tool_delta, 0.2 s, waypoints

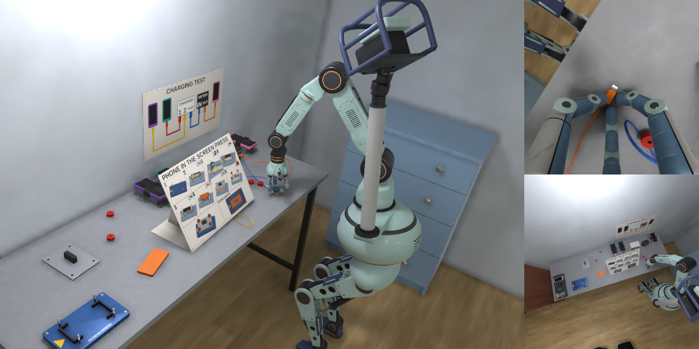R 184 1056 1632, 10 99 -5, -92 11 38, 16, tips 0 -16 146, 14 8 147, -14 8 146. Base. Camera 1072, 6 51 86, 99 -11 0

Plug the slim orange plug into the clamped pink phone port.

R500498502500500500501i500500500m499500500 B500500500
